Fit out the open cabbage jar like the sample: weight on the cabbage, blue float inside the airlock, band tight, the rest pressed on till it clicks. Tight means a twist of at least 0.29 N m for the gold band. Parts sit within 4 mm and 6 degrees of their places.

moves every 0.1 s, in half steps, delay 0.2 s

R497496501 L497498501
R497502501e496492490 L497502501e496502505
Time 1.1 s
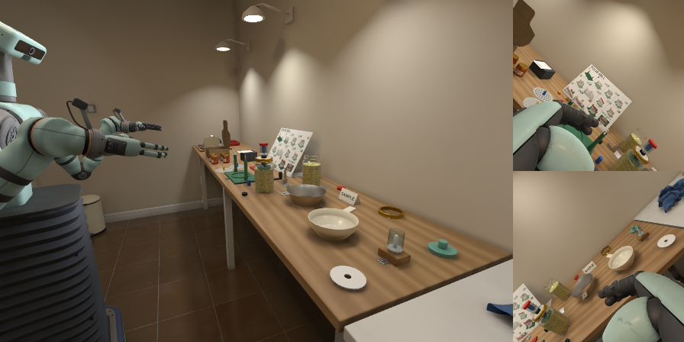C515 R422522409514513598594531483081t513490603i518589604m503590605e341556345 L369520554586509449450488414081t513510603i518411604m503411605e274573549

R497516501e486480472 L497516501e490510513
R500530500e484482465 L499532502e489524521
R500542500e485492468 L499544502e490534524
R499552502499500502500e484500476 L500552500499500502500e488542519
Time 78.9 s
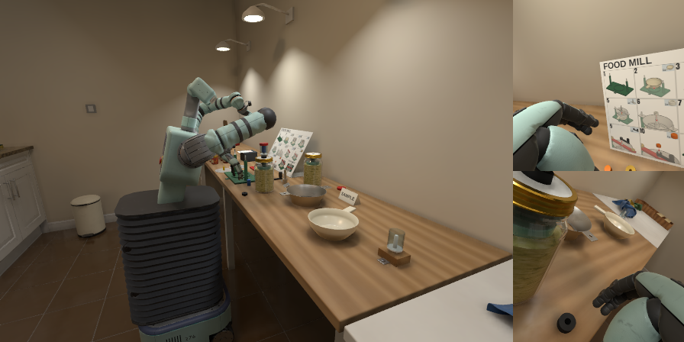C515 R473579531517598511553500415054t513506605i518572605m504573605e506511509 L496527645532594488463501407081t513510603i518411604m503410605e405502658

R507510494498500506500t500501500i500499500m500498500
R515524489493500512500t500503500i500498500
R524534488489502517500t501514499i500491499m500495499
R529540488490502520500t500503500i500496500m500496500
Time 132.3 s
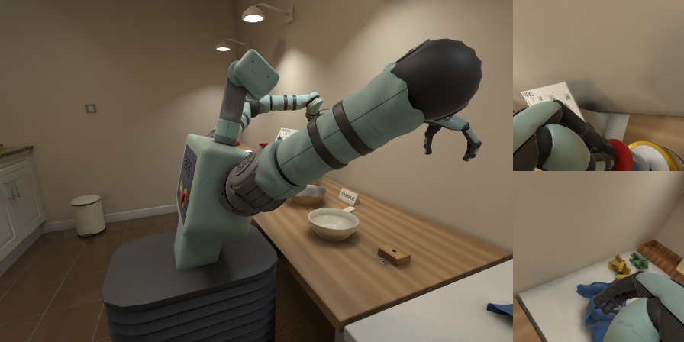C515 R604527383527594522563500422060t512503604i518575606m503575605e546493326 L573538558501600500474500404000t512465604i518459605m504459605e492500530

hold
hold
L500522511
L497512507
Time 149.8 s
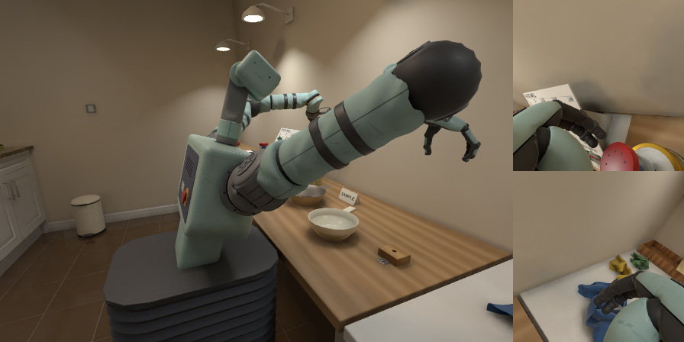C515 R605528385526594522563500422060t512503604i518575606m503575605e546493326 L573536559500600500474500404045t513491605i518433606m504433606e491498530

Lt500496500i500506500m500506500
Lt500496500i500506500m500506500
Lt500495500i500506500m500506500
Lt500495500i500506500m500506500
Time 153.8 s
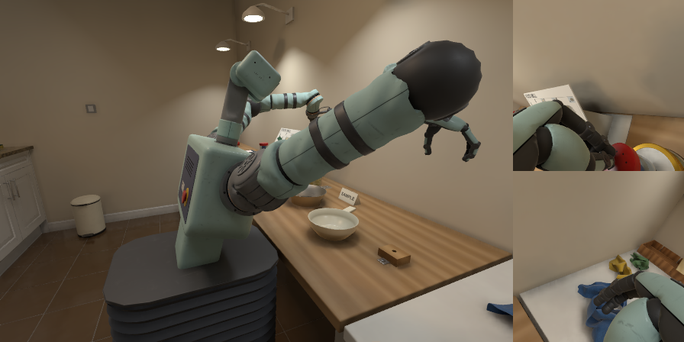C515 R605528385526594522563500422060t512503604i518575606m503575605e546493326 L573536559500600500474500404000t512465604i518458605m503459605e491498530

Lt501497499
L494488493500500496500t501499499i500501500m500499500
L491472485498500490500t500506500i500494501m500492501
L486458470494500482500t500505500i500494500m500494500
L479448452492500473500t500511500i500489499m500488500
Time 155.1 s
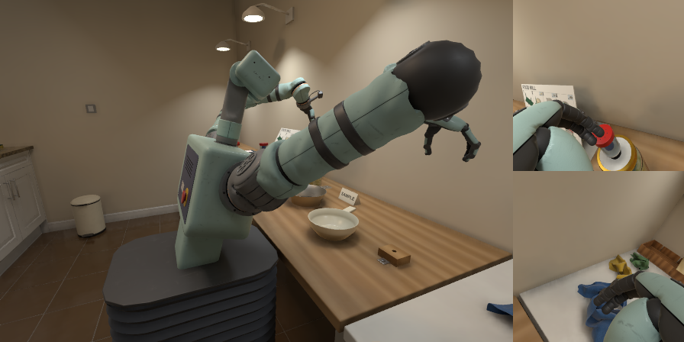C515 R605528385526594522563500422060t512503604i518575606m503575605e546493326 L566522534531595492474501404057t513495605i518426605m504426605e474494534

hold
hold
hold
L496496498
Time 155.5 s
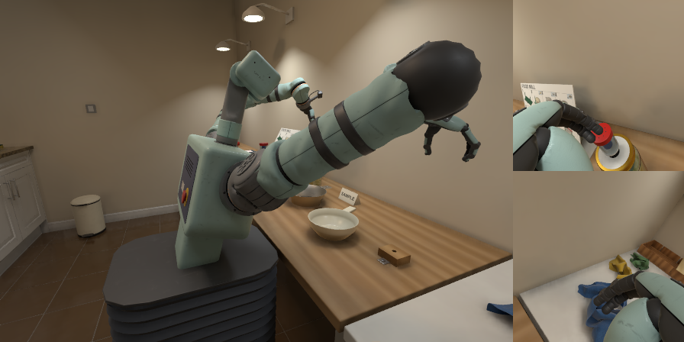C515 R605528385526594522563500422060t512503604i518575606m503575605e546493326 L566522535531595492474500404060t513497605i518425605m504425605e474494534

hold
hold
hold
hold
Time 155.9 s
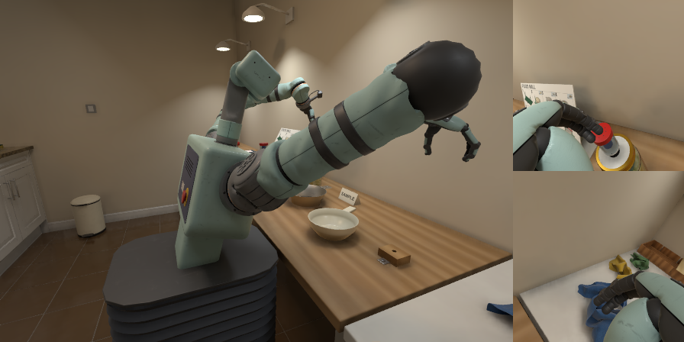C515 R605528385526594522563500422060t512503604i518575606m503575605e546493326 L565522534531595492474500404060t513497605i518425605m504425605e473494534

hold
hold
hold
hold
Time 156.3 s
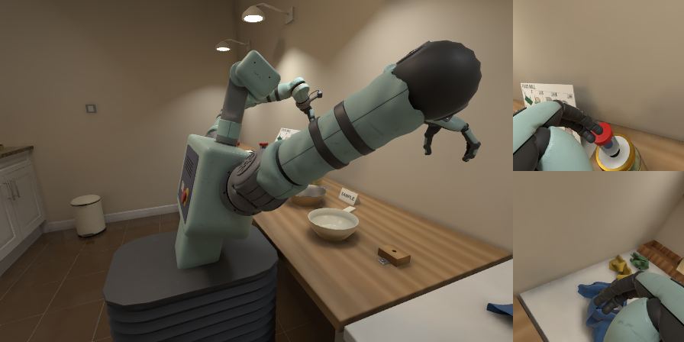C515 R605528385526594522563500422060t512503604i518575606m503575605e546493326 L565522534531595492474500404060t513497605i518425605m504425605e473494534

done
